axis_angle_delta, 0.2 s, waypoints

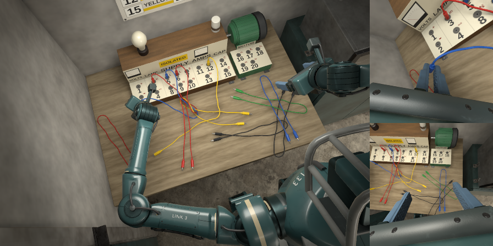R 400 -41 1260, 53 8 -84, 26 -96 7, 89. L 581 445 1010, 57 18 -80, -59 -59 -56, 11. Base. Camera 80 329 2051, 34 -3 -94, -30 -95 -8

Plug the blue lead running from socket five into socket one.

right position: 0.0 0.0 0.0; rotation: -0.90 -0.33 -0.29 0.1; gripper: 11.0
left position: 2.7 0.0 0.8; rotation: -0.83 -0.35 0.43 22.5; gripper: 0.0
base: 0.0 0.0 0.0
